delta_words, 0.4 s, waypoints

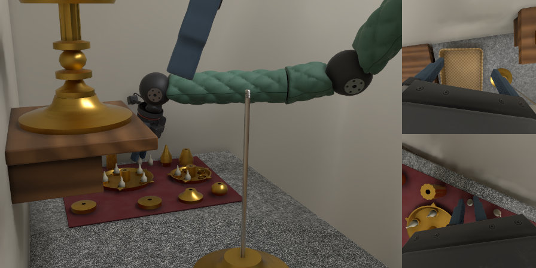R -175 412 1227, -28 94 19, 56 0 83, 21. L -14 50 411, -33 93 -13, -2 13 99, 110. Base. Camera 1205, 0 27 96, 100 0 0

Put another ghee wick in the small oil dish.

R left 1 down 6 tipaway 0 L right 0 tipaway 0 B500500500
